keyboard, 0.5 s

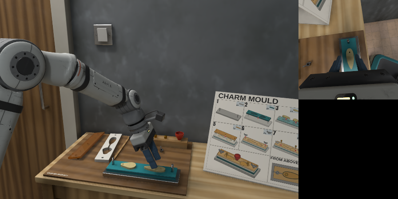R 19 430 741, 41 91 -7, -25 3 -97, 43. Base. Camera 498, 0 28 96, 100 0 0

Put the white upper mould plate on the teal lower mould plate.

> a63 r11 w69 i20 e22 j9 z27
